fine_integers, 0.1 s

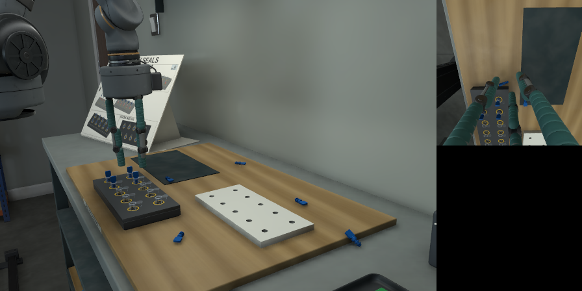R 445 189 55, 1 1 -100, 74 67 1, 44. Base. Camera 223 -592 278, 47 85 -25, 87 -49 -4
44452,18852,5485,12745,28650,167,4382,0,0,0

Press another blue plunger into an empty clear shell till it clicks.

44536,18798,5085,12500,28773,33,1915,-1,-1,0
